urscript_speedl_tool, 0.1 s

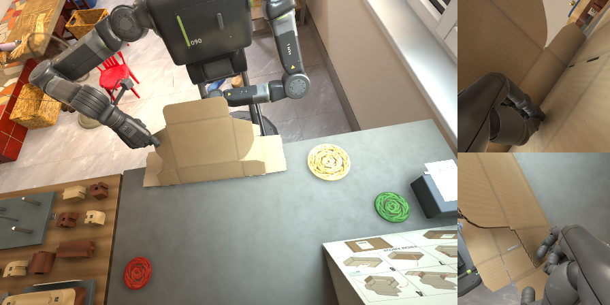R -381 636 439, -7 88 47, 61 40 -68, 28, tips 16 16 107, 16 75 107, 6 43 74, -10 40 66, -21 39 60. L -213 789 418, 7 67 -74, 37 67 64, 0, tips 12 -47 121, 22 -51 126, 4 -52 126, -12 -47 122, -28 -49 109. Base. Camera 802, -15 87 47, 98 17 0

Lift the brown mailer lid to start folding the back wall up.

speedl(in_tool([-0.018, 0.026, -0.055, 0.02, -0.02, 0.04]), a=5) # right
rq_move(179) # right
set_thumb([0.000, 0.000, 0.000]) # right
set_index([-0.003, 0.012, 0.003]) # right
set_middle([0.000, 0.000, 0.000]) # right
set_ring([0.000, 0.000, 0.000]) # right
set_little([0.000, 0.000, 0.000]) # right
speedl(in_tool([0.000, 0.000, 0.000, 0.00, 0.00, 0.00]), a=5) # left
rq_move(254) # left
set_thumb([0.000, 0.000, 0.000]) # left
set_index([0.000, 0.000, 0.000]) # left
set_middle([0.000, 0.000, 0.000]) # left
set_ring([0.000, 0.000, 0.000]) # left
set_little([0.000, 0.000, 0.000]) # left
set_base([0.000, 0.000, 0.00])
